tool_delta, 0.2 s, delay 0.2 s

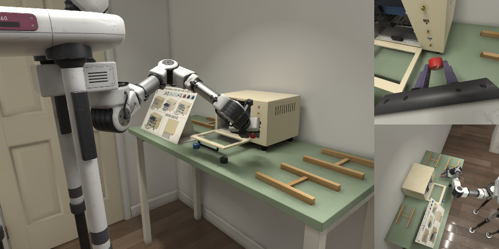R 261 324 1029, 48 60 64, 85 -13 -52, 32. Base. Camera 430, -1 25 97, 100 4 0

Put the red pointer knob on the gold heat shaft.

R582483509455485507468 B500500500
